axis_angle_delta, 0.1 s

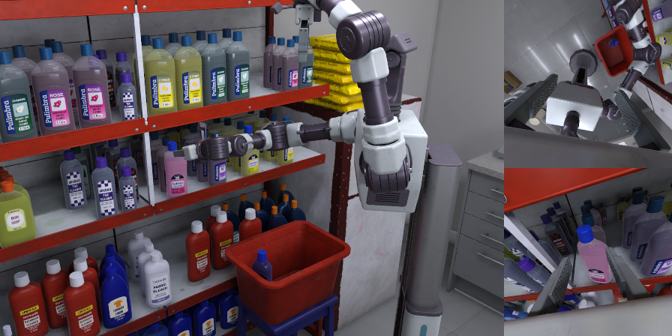R 737 -195 1303, 71 -63 -32, -67 -75 0, 60. L 310 -7 1690, 0 0 -100, 0 -100 0, 104. Camera 255 1395 1915, 13 -92 -38, -99 -14 0

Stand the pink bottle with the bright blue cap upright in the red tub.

right position: 2.1 -1.8 -0.3; rotation: 0.21 -0.97 -0.07 0.4
left position: 0.0 0.0 0.0; rotation: 0.89 0.41 -0.21 0.1
